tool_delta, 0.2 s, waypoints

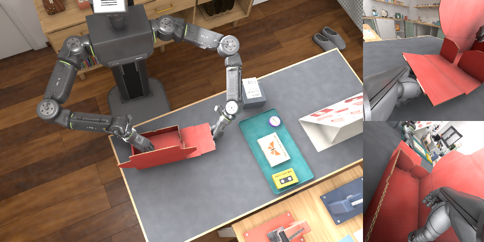R -138 1348 385, 1 98 -18, 94 -7 -32, 64, tips 13 1 104, 17 78 105, 3 77 105, -10 78 102, -23 78 91. L 160 1431 489, -70 71 4, -3 -9 100, 0, tips 28 -66 80, 24 -93 102, 4 -34 54, -8 -32 49, -19 -31 46. Base. Camera 1440, 2 93 36, 100 -3 0

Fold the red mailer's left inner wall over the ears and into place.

R508518507507514516501t500500500i500500500m500499500r500499500l500501500 L500500500t500500499i500500500m500500500r500500500l500500500 B500500500
